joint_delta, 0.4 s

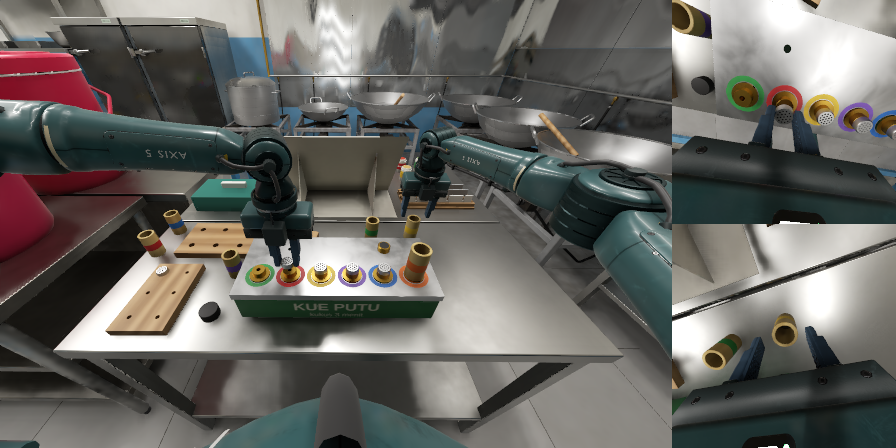R joints 93 22 -97 46 -87 82 -152, 650 -222 95, 11 -1 -99, -7 -100 0, 58. L joints 114 31 -109 108 -73 79 -108, 417 100 144, 0 0 -100, 0 -100 0, 25. Torso joints 307. Base. Head 1 38. Camera 115 1 468, 79 1 -62, 1 -100 0

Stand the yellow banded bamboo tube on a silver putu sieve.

R471496496490492471496492 L484499491504481485505475
